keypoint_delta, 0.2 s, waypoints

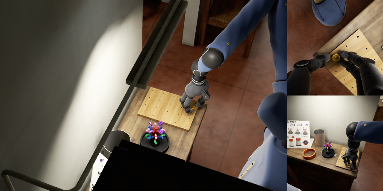R 261 1618 1258, 0 100 0, -91 0 -41, 30, tips 0 -27 177, 15 25 178, -15 25 179. Camera 1655, 1 78 63, 100 -2 0

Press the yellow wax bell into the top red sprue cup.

R500500500490500495510500505t500505500i500496500m500495500
